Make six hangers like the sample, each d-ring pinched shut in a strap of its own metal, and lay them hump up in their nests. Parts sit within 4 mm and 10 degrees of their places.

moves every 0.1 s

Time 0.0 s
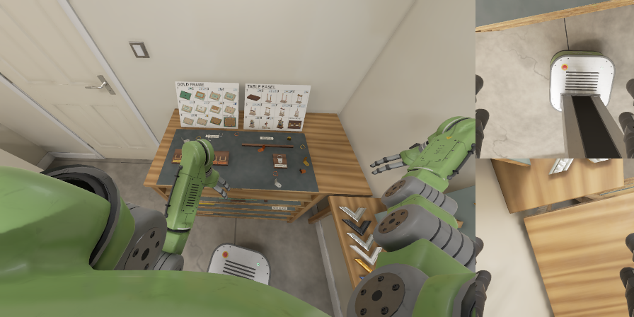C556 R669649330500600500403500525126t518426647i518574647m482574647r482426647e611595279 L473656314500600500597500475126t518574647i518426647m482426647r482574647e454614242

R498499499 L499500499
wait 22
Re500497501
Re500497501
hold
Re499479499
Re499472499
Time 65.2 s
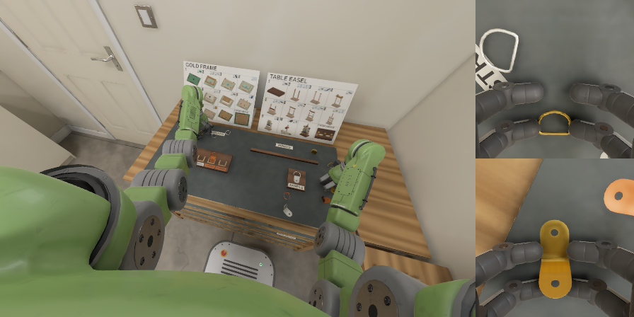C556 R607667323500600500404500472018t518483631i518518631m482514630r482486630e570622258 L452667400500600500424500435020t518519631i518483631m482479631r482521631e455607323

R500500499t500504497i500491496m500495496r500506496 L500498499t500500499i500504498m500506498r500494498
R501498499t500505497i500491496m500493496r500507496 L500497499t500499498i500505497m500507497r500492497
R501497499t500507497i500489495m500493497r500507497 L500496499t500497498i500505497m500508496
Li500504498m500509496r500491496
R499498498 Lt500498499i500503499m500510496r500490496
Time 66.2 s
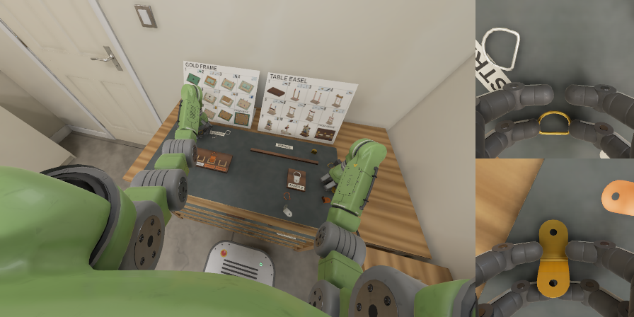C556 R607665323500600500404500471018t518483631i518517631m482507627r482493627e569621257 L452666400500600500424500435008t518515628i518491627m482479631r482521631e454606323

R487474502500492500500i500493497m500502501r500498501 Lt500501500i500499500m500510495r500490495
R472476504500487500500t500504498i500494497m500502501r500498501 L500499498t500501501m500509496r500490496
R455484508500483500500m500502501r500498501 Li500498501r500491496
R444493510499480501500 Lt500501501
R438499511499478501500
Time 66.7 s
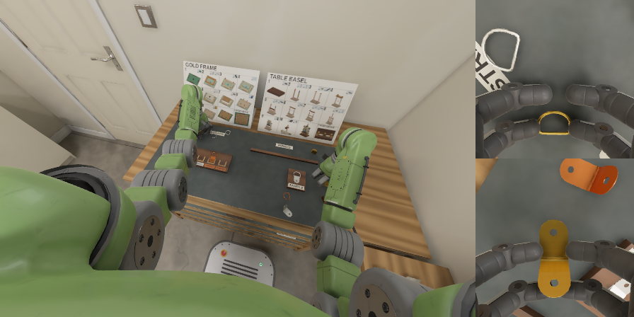C556 R591656326501600500414501450018t518483631i518517631m482510628r482490628e564616257 L452666400500600500424500435011t518516629i518490627m482479631r482521631e454607323

R436500511500478501500i500493497m500499500r500501500
R435500512500478501500t500505497
R435500512500478501500i500492496
R436499512500478501500r500501499
R436500511501478501500
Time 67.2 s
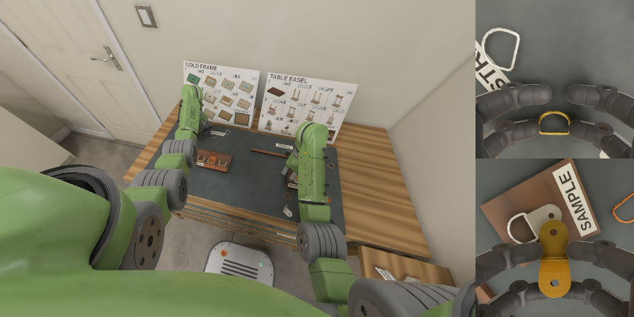C556 R557656332501600499440500420018t518483631i518517631m482509628r482491628e554616259 L452666400500600500424500435011t518517629i518489628m482479631r482521631e455607323

R438499511501478501500
R441500510500479501500
R449504509500481501500
R458511508500484501500
R474518505501490501500
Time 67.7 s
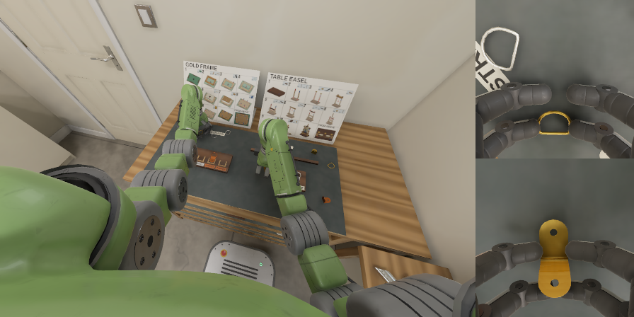C556 R529658338501600499471499404018t518483631i518517631m482509628r482491628e545615265 L452666400500600500424500435011t518517629i518489628m482479631r482521631e455607323

R488522502501495501500t500504498i500494497e496508500 L501497498501501500500
R498520499t500501499i500498499 L502487498501503500500
R500514499t500499500i500501500m500501500r500499500 L504477496500506500500
R501507499t500498500i500502500m500502500r500498500 L512474488500518500500
Rt500497500i500503500m500503500r500497500 L523477478500530500500
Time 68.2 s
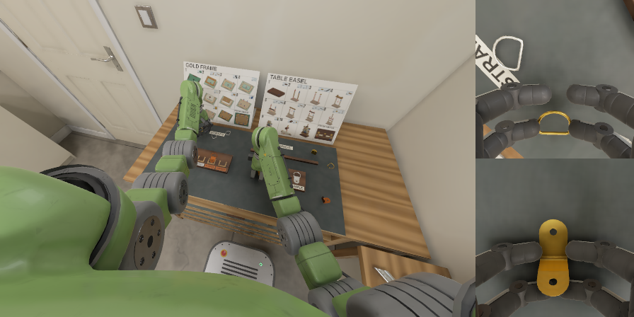C556 R526667338500600500475500403019t518482631i518517631m482510628r482491628e544619265 L454660398500600501417501444011t518517629i518489628m482479631r482521631e456607321

Rt500495500i500506500m500509501r500491501 L535486468500540500500
R501500498t500491500i500510499m500514501r500485502 L542494462499545501500
Rt500494500i500507500m500513502 L545499459499547501500
Ri500503500r500491502 L546499459499547500500
L546500459499547500500
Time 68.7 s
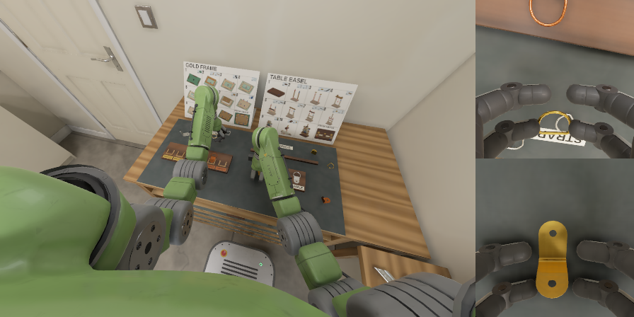C556 R526668338500600500475500403036t518474631i518526631m482524630r482476630e544619265 L474656381500600501401500517011t518517629i518489628m482479631r482521631e464616307

R501498499 L546500459499547500500
R505493498m500501500 L546500458499547500500
R510486496 L545500459499547500500
R520481494 L545500459499547500500
R530479492t500504500i500497500m500497500r500503500 L545500460499546500500
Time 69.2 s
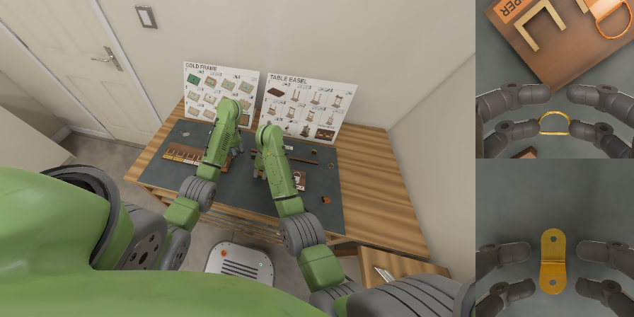C556 R530663337500600500475500403036t518474631i518526631m482526630r482474631e545617264 L497657361500600501446499584011t518517629i518489628m482479631r482521631e472618291

R541483489t500510500i500491500m500492500r500508500 L543500461499544500500
R548489486t500512500i500488500m500488500r500512500 L540500464499541500500
R549494486t500509500i500489500m500489500r500511500 L534499469500536500500
R544496488t500506500i500494500m500495500r500505500 L528499474500530500500
R535497491t500499500i500497500m500496500r500504500 L521500480500522500500
